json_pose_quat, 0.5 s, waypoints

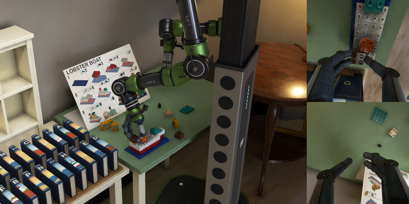R 280 -223 925, 0 0 -100, -17 98 0, 25, tips 0 -22 145, 12 21 147, -12 21 147. L 226 268 812, 4 -2 -100, -96 29 -4, 25, tips 0 21 144, 12 -21 147, -12 -21 146. Base. Camera -534 1718 1967, 36 -78 -51, -91 -42 1
{"right": {"position": [0.280, -0.223, 0.925], "rotation": [0.001, 0.087, -0.996, 0.002], "gripper": 0.025, "thumb": [0.000, -0.022, 0.145], "index": [0.012, 0.021, 0.147], "middle": [-0.012, 0.021, 0.147]}, "left": {"position": [0.226, 0.268, 0.812], "rotation": [0.010, -0.594, 0.804, -0.017], "gripper": 0.025, "thumb": [0.000, 0.021, 0.144], "index": [0.012, -0.021, 0.147], "middle": [-0.012, -0.021, 0.146]}, "base": [0.000, 0.000, 0.000]}

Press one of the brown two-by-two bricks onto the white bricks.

{"right": {"gripper": 0.026}, "left": {"position": [0.224, 0.268, 0.797], "gripper": 0.010, "thumb": [0.000, -0.007, 0.131], "index": [0.012, 0.005, 0.136], "middle": [-0.012, 0.002, 0.137]}}
